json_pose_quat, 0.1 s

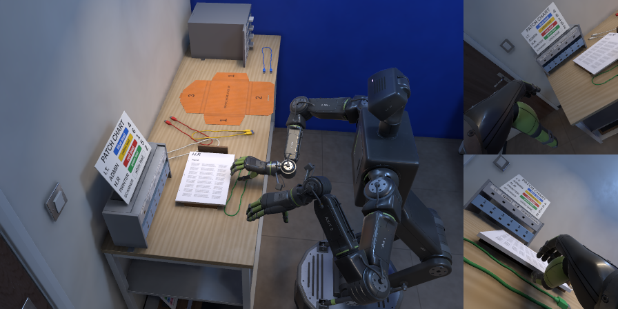R 559 -71 51, 76 1 -65, 65 1 76, 30, tips 15 24 124, 21 69 125, 4 69 125, -12 70 122, -27 72 109. L 395 303 273, 18 0 -98, -98 0 -18, 96, tips 15 12 123, 21 -106 124, 4 -106 125, -13 -107 122, -28 -104 102. Base. Camera 344 1147 1351, 14 -71 -69, -99 -15 -4
{"right": {"position": [0.559, -0.071, 0.051], "rotation": [0.295, 0.637, 0.647, 0.298], "gripper": 0.030, "thumb": [0.015, 0.024, 0.124], "index": [0.021, 0.069, 0.125], "middle": [0.004, 0.069, 0.125], "ring": [-0.012, 0.070, 0.122], "little": [-0.027, 0.072, 0.109]}, "left": {"position": [0.395, 0.303, 0.273], "rotation": [0.063, -0.704, 0.704, -0.065], "gripper": 0.096, "thumb": [0.015, 0.012, 0.123], "index": [0.021, -0.106, 0.124], "middle": [0.004, -0.106, 0.125], "ring": [-0.013, -0.107, 0.122], "little": [-0.028, -0.104, 0.102]}, "base": [0.000, 0.000, 0.000]}

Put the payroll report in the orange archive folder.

{"right": {"position": [0.580, -0.071, 0.034], "index": [0.021, 0.070, 0.126]}, "left": {"position": [0.395, 0.302, 0.273]}}
